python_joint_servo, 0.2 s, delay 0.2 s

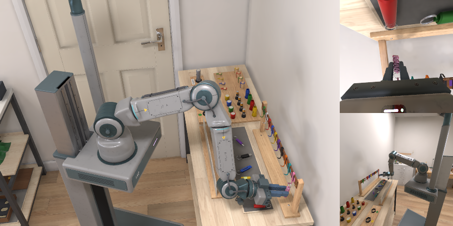R joints -17 68 -28 105 -22 -75 29, 724 40 95, 89 38 -25, -38 92 2, 16. Torso joints 592. Base. Camera 685 -926 1218, -30 73 -62, 94 32 -7
arm.servo_j([-0.300, 1.181, -0.484, 1.833, -0.385, -1.305, 0.511])
arm.gripper.move(0.016)
torso.move(0.592)
base.move(0.000, 0.000, 0.000)

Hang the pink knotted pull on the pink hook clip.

arm.servo_j([-0.301, 1.182, -0.485, 1.832, -0.387, -1.299, 0.512])
arm.gripper.move(0.029)
